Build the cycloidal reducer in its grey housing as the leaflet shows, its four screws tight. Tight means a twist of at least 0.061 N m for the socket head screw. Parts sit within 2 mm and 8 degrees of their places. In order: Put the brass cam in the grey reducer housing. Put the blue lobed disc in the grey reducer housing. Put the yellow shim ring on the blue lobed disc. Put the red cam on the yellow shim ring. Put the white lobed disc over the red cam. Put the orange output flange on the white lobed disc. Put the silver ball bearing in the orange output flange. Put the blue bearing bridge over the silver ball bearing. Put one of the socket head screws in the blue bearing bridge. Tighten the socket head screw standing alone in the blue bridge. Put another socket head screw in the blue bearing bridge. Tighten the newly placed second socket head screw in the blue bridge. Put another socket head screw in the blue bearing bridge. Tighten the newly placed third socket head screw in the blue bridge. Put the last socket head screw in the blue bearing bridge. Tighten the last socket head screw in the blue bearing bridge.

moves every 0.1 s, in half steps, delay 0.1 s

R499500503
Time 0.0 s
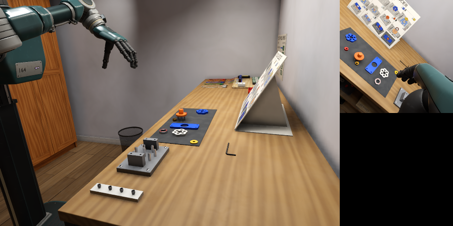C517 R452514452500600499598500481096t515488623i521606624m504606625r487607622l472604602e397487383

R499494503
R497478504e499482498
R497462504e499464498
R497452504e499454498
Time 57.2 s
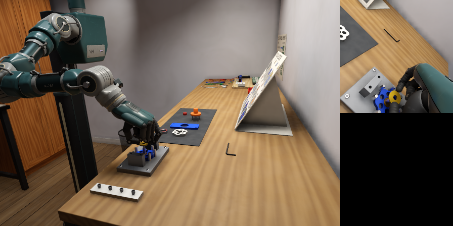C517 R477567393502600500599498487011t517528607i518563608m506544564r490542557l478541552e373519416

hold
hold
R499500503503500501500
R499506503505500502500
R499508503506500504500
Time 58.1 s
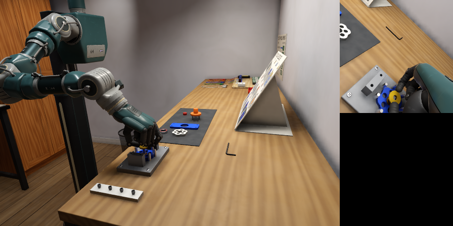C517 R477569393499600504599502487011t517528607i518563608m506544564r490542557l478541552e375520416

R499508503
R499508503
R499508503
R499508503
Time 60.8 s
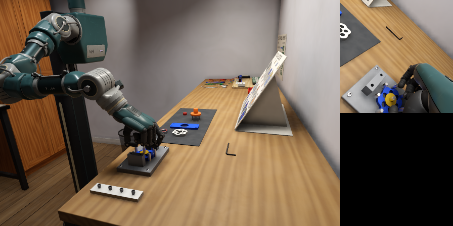C517 R477568393499600504599502487021t517523606i516573608m506543574r490541565l479539557e375519416

R499456503
R499472503i500499500
hold
hold
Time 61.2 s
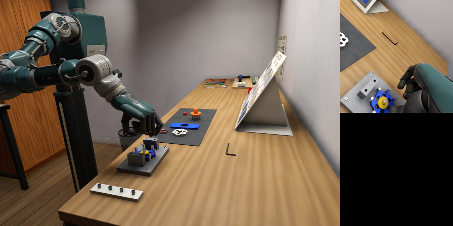C517 R477560393499600504599502487019t517523606i517571607m506543574r490540566l478539559e375516415

hold
Rt500500501i500501502
Rt501495509i499508510
Rt502483516i498521516
Rt499471515i499527513
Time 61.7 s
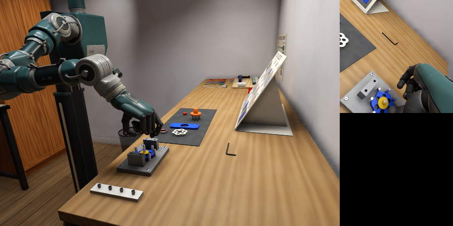C517 R477560393499600504599502487026t517520612i516577616m506543574r490540566l478539559e375516415

Rt500472507i500520505
Rt499484501i501512499
Rt498493499
Ri500503499
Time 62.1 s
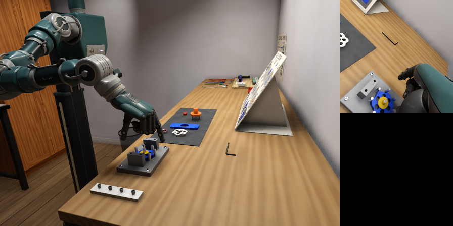C517 R477560393499600504599502487069t517489624i515604624m506543574r490540566l478539559e375516415

hold
hold
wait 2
R505484518t500506502i500494502
R510472538t500512502i500487502
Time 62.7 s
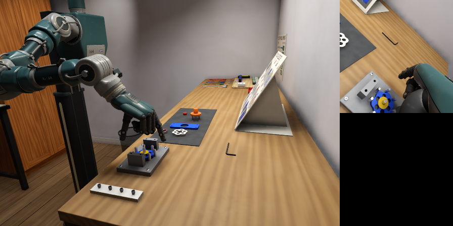C517 R477560393499600504599502487071t515488623i515605624m506543574r490540566l478539559e375516415

R518474563t500515501i500484501
R525486581t500511500i500488500
R532494594t500508499i500490499
R533496597t500510500i500488500
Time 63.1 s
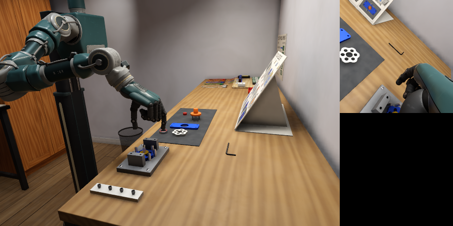C517 R482556407499600504599502487046t515504625i515587625m506543574r490540566l478539559e376517415

R533496597499500498500t500512500i500488500
R532498598497500499500t500511500i500488500
R532498598t500509500i500495500
R532500598t500504500
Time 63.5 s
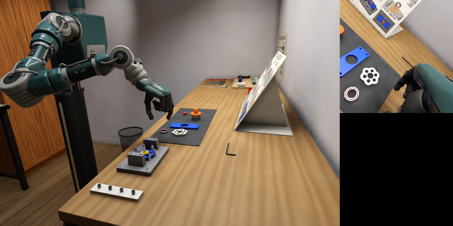C517 R489556428499600503599501487025t515517625i515572625m506543574r490540566l478539559e384524419

R532500598t500502499i500495499m500500499r500500499l501500499
R532498598t500501500i500498500m500501500r501500500l501500500
R532498598497500499500i499500500r500500501
R532498598t500505500i500497500m500500499r500500499l500500499
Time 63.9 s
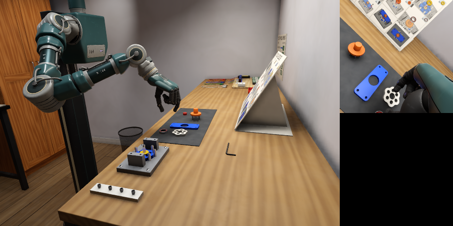C517 R496555449500600502599501487021t515521624i515570625m506544574r490540566l479539559e396531426

R532500598t500502500i500499500m500500501r499500500l500500501
R533500597t500503500i500498500m500500501l500500501
R533498597498502501500t500501500i500501500r500500501
R532500598
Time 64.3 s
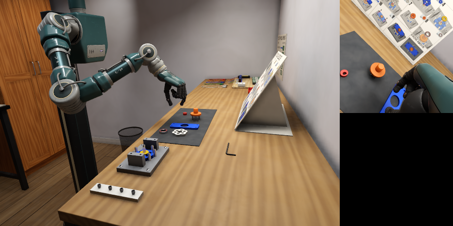C517 R504555470500600502599500487017t515524624i515569625m506544574r490540566l479539560e409537436

R532504598499500498500
R529512593
R524528578
R518540558t500499500
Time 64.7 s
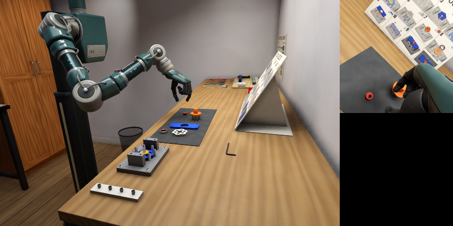C517 R510557490500600501599500486017t515524624i515569625m506544574r490540566l479539560e421540449

R510544533
R503538514499500498500
R499526503
R498512501
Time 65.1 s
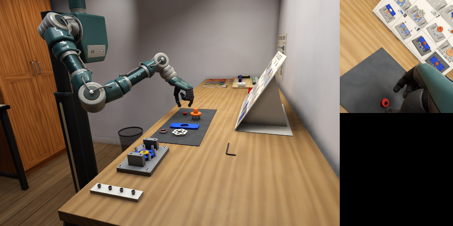C517 R512566496500600501599500486018t515523624i515569625m506544574r490540566l479539560e422543455

R498504501
hold
R499500503
hold
R499500503
R499508503498498501500
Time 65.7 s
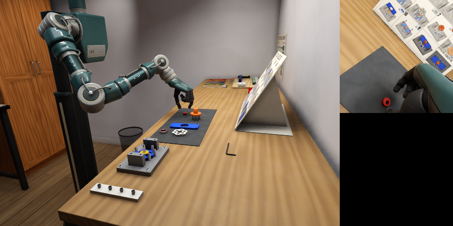C517 R512567496501600501599500486018t515523624i515569625m506544574r490540566l479539560e422543455

R499516503
R499520503498498501500
R499520503
R499520503500498500500
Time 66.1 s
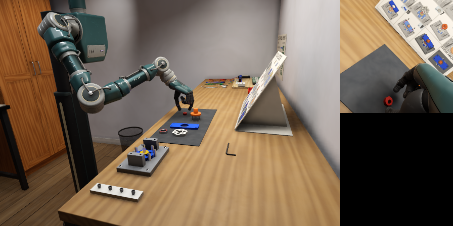C517 R512570496500600500599500487018t515523624i515569625m506544574r490540566l479539560e421544455

R498518501
R498512501
R499508503
hold
